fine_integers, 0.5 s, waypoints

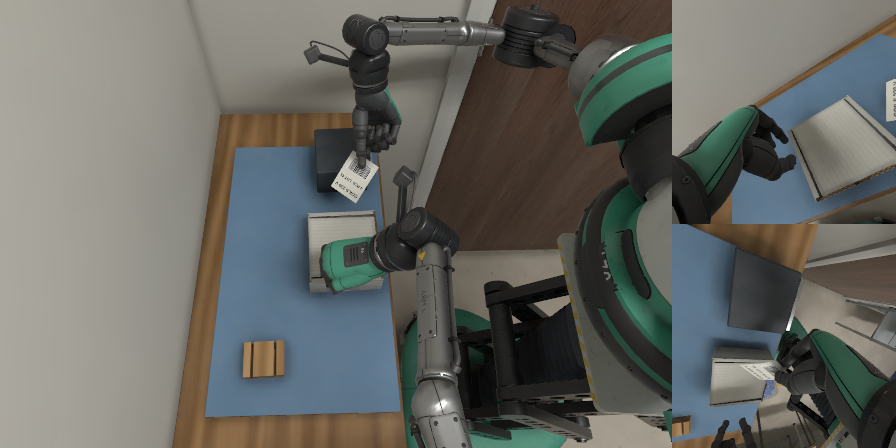R 408 -267 158, 7 79 -61, -39 -54 -75, 0, tips 15 42 124, 16 53 125, 7 45 65, -10 42 58, -21 41 52. L 435 -67 113, 2 -13 -99, -99 -10 0, 10, tips 15 -29 124, 15 -65 126, 6 -43 74, -10 -40 66, -22 -39 60. Base. Camera 437 240 799, 2 -50 -87, -100 -6 1
40829,-26694,15829,-21762,4806,1399,0,1549,4172,12424,1639,5349,12507,672,4474,6485,-1005,4211,5769,-2146,4120,5231,43515,-6731,11321,22607,-20448,1575,975,1521,-2923,12400,1498,-6465,12570,628,-4331,7420,-964,-4017,6610,-2156,-3898,5982,0,0,0

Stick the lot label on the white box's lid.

42308,-21839,15493,-22660,604,3538,26,1739,4609,12286,1652,5016,12391,671,4377,6656,-1017,4202,5889,-2105,4119,5267,43582,-6754,11418,22570,-20475,1560,963,1531,-2900,12404,1539,-6471,12510,621,-4327,7476,-965,-4020,6673,-2108,-3897,6049,1,-56,-1
